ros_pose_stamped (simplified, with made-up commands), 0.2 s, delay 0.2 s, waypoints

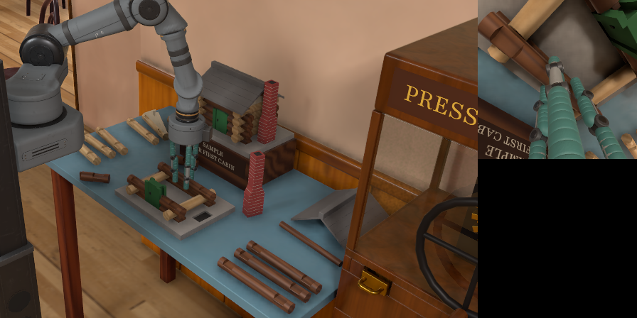R 439 -121 53, -2 1 -100, -100 1 2, 39. Base. Camera -585 -1221 997, 65 57 -50, 69 -73 7
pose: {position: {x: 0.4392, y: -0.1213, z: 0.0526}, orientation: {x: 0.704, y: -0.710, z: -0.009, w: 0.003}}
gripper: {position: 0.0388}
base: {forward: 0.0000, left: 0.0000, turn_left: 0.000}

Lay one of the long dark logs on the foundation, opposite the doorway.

pose: {position: {x: 0.4389, y: -0.1208, z: 0.0533}, orientation: {x: 0.704, y: -0.710, z: -0.003, w: 0.001}}
gripper: {position: 0.0540}
base: {forward: 0.0000, left: 0.0000, turn_left: 0.001}
